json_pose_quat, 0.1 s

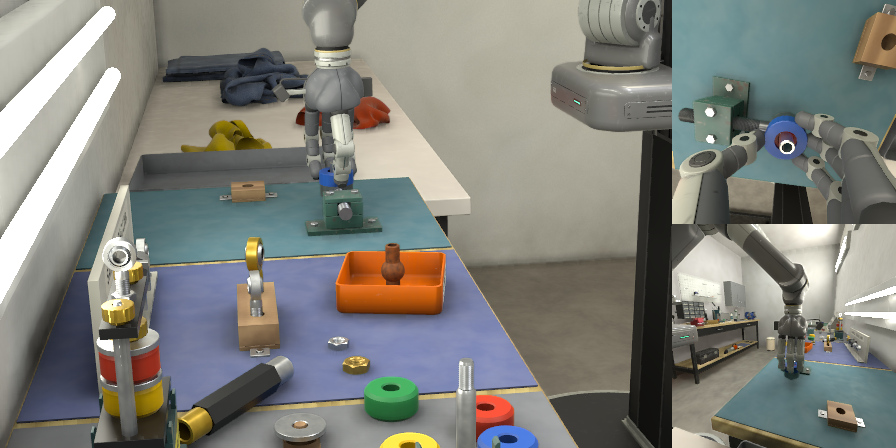R 603 132 929, 0 0 -100, 8 -100 0, 51, tips 0 -36 175, 30 23 177, 0 39 178, -30 22 177. Camera 839 1960 1399, -12 -95 -29, -99 14 -3
{"arm": {"position": [0.603, 0.132, 0.929], "rotation": [0.001, -0.999, -0.040, 0.000], "gripper": 0.051, "thumb": [0.000, -0.036, 0.175], "index": [0.030, 0.023, 0.177], "middle": [0.000, 0.039, 0.178], "ring": [-0.030, 0.022, 0.177]}}

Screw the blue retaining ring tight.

{"arm": {"position": [0.603, 0.133, 0.929], "rotation": [0.000, -0.981, 0.194, 0.000], "gripper": 0.036, "thumb": [0.000, -0.005, 0.164], "index": [0.030, 0.012, 0.174], "middle": [0.000, 0.016, 0.173], "ring": [-0.030, 0.010, 0.172]}}
